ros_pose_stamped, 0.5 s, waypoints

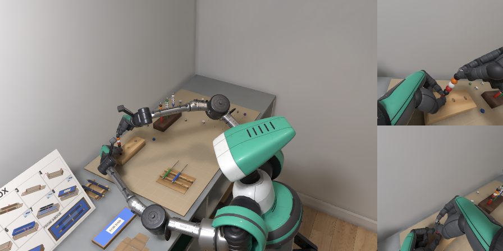R 746 -116 170, 50 31 -81, 52 -85 0, 1, tips 14 36 124, 16 58 125, 6 45 63, -10 42 57, -22 41 52. L 750 -103 79, -15 -85 -50, -98 18 0, 0, tips 15 -37 124, 16 -55 125, 6 -45 62, -10 -43 56, -22 -42 51. Base. Camera 10 905 1092, 29 -76 -58, -93 -36 1
right_pose: {position: {x: 0.7465, y: -0.1159, z: 0.1697}, orientation: {x: -0.915, y: -0.258, z: -0.299, w: 0.084}}
right_gripper: {position: 0.0007}
right_thumb: {thumb_x: 0.0143, thumb_y: 0.0355, thumb_z: 0.1241}
right_index: {index_x: 0.0161, index_y: 0.0578, index_z: 0.1251}
right_middle: {middle_x: 0.0063, middle_y: 0.0446, middle_z: 0.0632}
right_ring: {ring_x: -0.0102, ring_y: 0.0415, ring_z: 0.0566}
right_little: {little_x: -0.0217, little_y: 0.0411, little_z: 0.0516}
left_pose: {position: {x: 0.7499, y: -0.1033, z: 0.0786}, orientation: {x: 0.555, y: -0.663, z: 0.322, w: 0.385}}
left_gripper: {position: 0.0000}
left_thumb: {thumb_x: 0.0152, thumb_y: -0.0367, thumb_z: 0.1236}
left_index: {index_x: 0.0162, index_y: -0.0549, index_z: 0.1254}
left_middle: {middle_x: 0.0062, middle_y: -0.0448, middle_z: 0.0625}
left_ring: {ring_x: -0.0104, ring_y: -0.0432, ring_z: 0.0557}
left_little: {little_x: -0.0223, little_y: -0.0418, little_z: 0.0505}
base: {forward: 0.0000, left: 0.0000, turn_left: 0.000}

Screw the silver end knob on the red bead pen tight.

right_pose: {position: {x: 0.7454, y: -0.1125, z: 0.1696}, orientation: {x: -0.949, y: -0.052, z: -0.311, w: 0.014}}
right_gripper: {position: 0.0000}
right_thumb: {thumb_x: 0.0158, thumb_y: 0.0426, thumb_z: 0.1225}
right_index: {index_x: 0.0171, index_y: 0.0507, index_z: 0.1228}
right_middle: {middle_x: 0.0063, middle_y: 0.0455, middle_z: 0.0629}
right_ring: {ring_x: -0.0105, ring_y: 0.0416, ring_z: 0.0563}
right_little: {little_x: -0.0212, little_y: 0.0409, little_z: 0.0518}
left_pose: {position: {x: 0.7499, y: -0.1025, z: 0.0784}, orientation: {x: 0.555, y: -0.663, z: 0.322, w: 0.386}}
left_thumb: {thumb_x: 0.0174, thumb_y: -0.0593, thumb_z: 0.1143}
left_index: {index_x: 0.0214, index_y: -0.0297, index_z: 0.1128}
left_middle: {middle_x: 0.0061, middle_y: -0.0448, middle_z: 0.0624}
left_ring: {ring_x: -0.0108, ring_y: -0.0427, ring_z: 0.0556}
left_little: {little_x: -0.0218, little_y: -0.0418, little_z: 0.0504}
base: {forward: -0.0002, left: 0.0001, turn_left: 0.000}
